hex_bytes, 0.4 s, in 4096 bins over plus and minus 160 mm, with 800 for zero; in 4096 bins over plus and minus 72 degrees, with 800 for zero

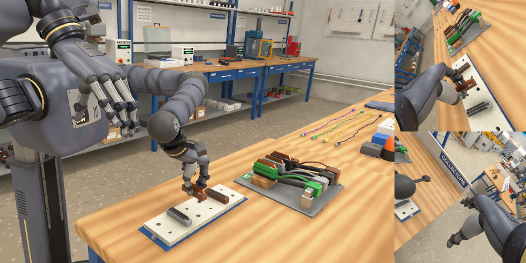R -148 168 498, 0 100 0, 92 0 -38, 96, tips 15 -12 123, 21 106 124, 4 106 125, -13 107 122, -28 104 102. L 19 423 724, 0 100 0, -68 0 -73, 15, tips 15 -31 124, 24 -60 125, 6 -61 125, -9 -40 60, -21 -40 54. Base. Camera 1392, 2 34 94, 100 -6 0

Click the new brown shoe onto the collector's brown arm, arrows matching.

80080080080080080000080080080080080080080080080080080080080080080086D39E628804803802FF48008008008008008008008008008017F57EF7FD7F27E7800800800
